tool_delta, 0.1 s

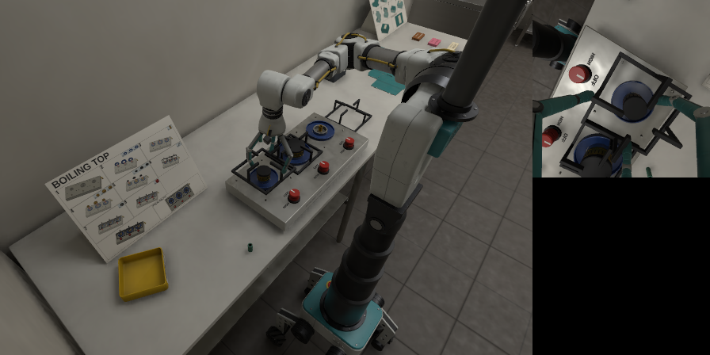R 25 782 787, 0 100 -1, -76 0 65, 102, tips 0 -53 199, 44 39 201, -46 39 202. Base. Camera 946, 1 73 68, 100 -1 0

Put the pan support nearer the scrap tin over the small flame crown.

R499500527499499500485t500533495i480475498m518478499 B500500500
